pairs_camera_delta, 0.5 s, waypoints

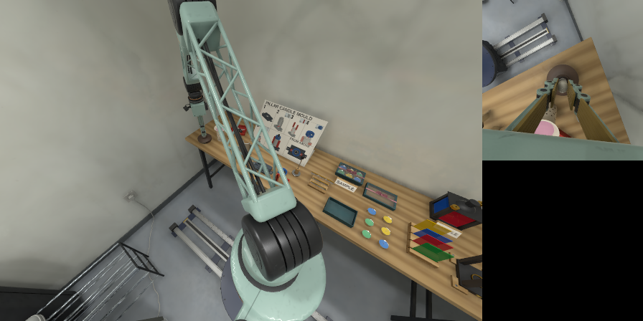R -273 -210 1158, 0 66 75, -31 -71 63, 25. Camera 1586, 0 -66 -75

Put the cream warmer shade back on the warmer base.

position x=+0 y=-7 z=-8 rotation rx=+0.0 ry=+0.3 rz=+0.3 grip=+17
